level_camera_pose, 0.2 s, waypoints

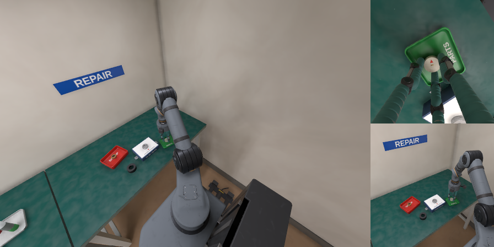R -152 782 644, 1 100 0, 74 0 -67, 34. Camera 809, 0 69 73, 100 0 0
R462695411501600500574500433034

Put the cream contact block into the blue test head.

R462692411500600500574500433025
